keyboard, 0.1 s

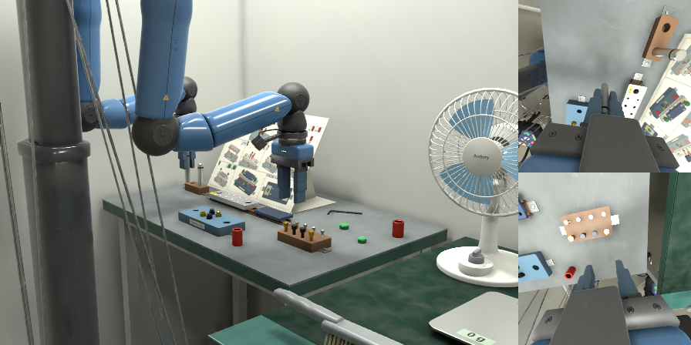R 74 369 1352, 0 100 0, 64 0 -77, 41. L -217 384 1765, 0 100 1, 77 -1 64, 15. Base. Camera 511, 0 23 97, 100 0 0

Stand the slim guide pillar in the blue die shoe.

L> d6 r1 s21 x15
